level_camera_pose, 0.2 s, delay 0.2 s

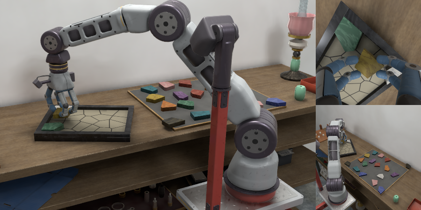R -318 574 1321, 0 100 -1, -66 1 75, 37, tips 19 -28 131, 18 25 131, -18 25 131, -18 -25 131. Camera 620, 0 38 93, 100 -1 0
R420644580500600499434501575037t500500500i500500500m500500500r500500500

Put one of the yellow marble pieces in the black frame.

R420645581500600500433500574022t500509496i500484493m500484493r500515494
